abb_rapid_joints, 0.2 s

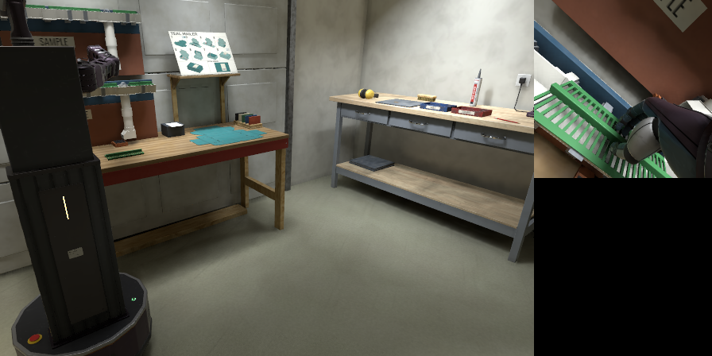R joints 95 37 -79 42 78 -60 6, 703 -324 1102, 10 1 -100, 99 -2 10, 18, tips 12 24 104, 19 54 106, 5 54 105, -9 36 47, -19 35 43. Torso joints 675. Base. Camera -1421 98 1301, 74 -57 -36, -61 -80 1
MoveAbsJ [95.4,37.3,-78.6,42.3,78.1,-60.4,6.5], vmax, fine, tool0;
g_MoveTo 17.8;
Set_thumb [11.9,24.0,104.1];
Set_index [19.4,54.4,105.8];
Set_middle [4.5,54.3,105.4];
Set_ring [-8.9,35.6,47.3];
Set_little [-18.5,34.9,43.0];
Set_torso [674.7];
Set_base [0.0,0.0,0.0];

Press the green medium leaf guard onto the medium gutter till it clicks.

g_MoveTo 31.4;
Set_thumb [12.4,17.4,104.1];
Set_index [19.6,61.3,105.3];
Set_middle [4.5,61.0,105.7];
Set_ring [-8.4,33.3,50.9];
Set_little [-18.0,33.7,47.2];
Set_base [0.1,-0.2,0.0];
